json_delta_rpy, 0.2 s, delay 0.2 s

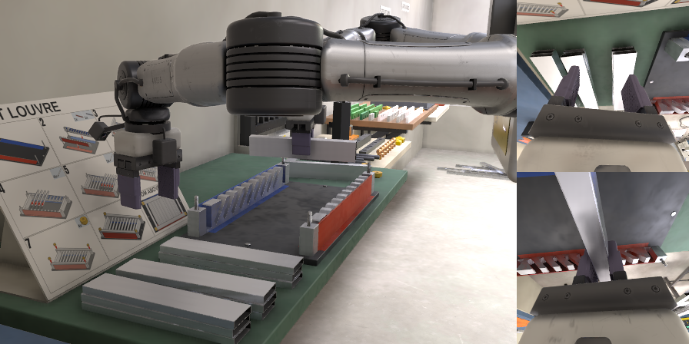R 462 -176 141, 0 -9 -100, 3 -100 9, 18. L 616 232 126, 0 0 -100, -36 -93 0, 66. Base. Camera 199 1008 365, 29 -93 -23, -95 -30 2

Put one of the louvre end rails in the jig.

{"right": {"position": {"x": 5.1, "y": 47.7, "z": -3.2}, "rotation": {"roll": -0.8, "pitch": 0.1, "yaw": -1.8}, "grip": 0.10}}
